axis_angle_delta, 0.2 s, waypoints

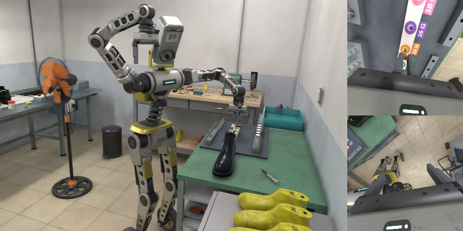R 251 -316 516, 0 0 -100, 0 -100 0, 110. L 373 380 98, 0 0 -100, -93 -36 0, 11. Base. Camera 1168 -1156 624, -63 72 -28, 74 67 4

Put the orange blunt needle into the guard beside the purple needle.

left position: -0.1 0.0 -1.0; gripper: 0.8
